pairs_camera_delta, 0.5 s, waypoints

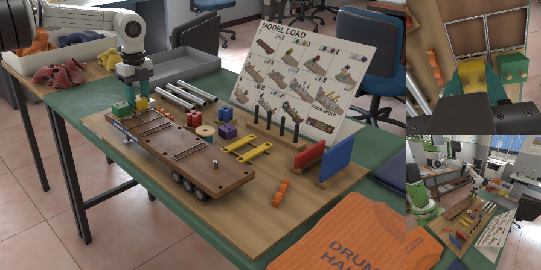R -194 -105 1155, 2 86 51, -76 35 -55, 39. Base. Camera 606, -2 -86 -51

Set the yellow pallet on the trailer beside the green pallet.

position x=+0 y=+2 z=+1 grip=+11 | base forward=+0 left=+0 turn_left=+0.0
